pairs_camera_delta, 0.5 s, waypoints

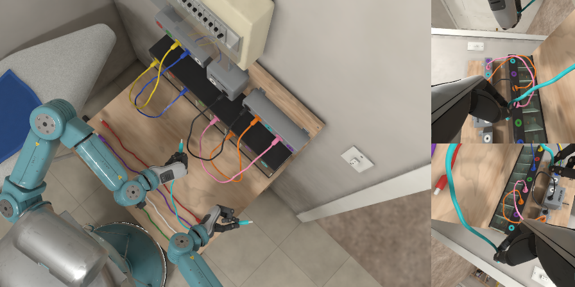R 62 245 1309, 83 25 51, 7 -94 35, 0, tips 15 38 125, 17 53 126, 6 44 68. L -111 37 1307, 12 -54 83, -98 7 19, 0, tips 15 -38 125, 17 -54 126, 7 -45 63. Base. Camera 1486, 0 -24 -97

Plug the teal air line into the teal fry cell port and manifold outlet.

R: position x=-34 y=-35 z=+17 rotation rx=-5.6 ry=-4.9 rz=-20.3 grip=+1 thumb thumb_x=+1 thumb_y=+13 thumb_z=-4 index index_x=+1 index_y=-11 index_z=-4 middle middle_x=+0 middle_y=+0 middle_z=-1 | L: position x=+83 y=+38 z=-74 rotation rx=-1.3 ry=+11.4 rz=+18.6 thumb thumb_x=+2 thumb_y=-24 thumb_z=-9 index index_x=+3 index_y=+26 index_z=-11 middle middle_x=+0 middle_y=+0 middle_z=+0 | base forward=+0 left=+0 turn_left=+0.0
